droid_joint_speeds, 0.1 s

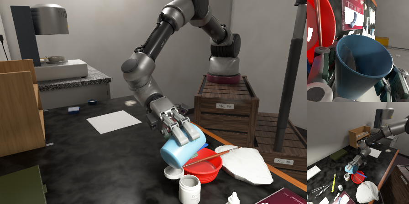R joints -69 61 69 86 58 -19, 348 698 115, -65 66 -38, -8 44 89, 69. Camera 286 1145 376, 29 -90 -31, -96 -30 -3

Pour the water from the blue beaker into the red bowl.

[-0.02, -0.04, 0.02, -0.03, 0.01, -0.32, 0.44]
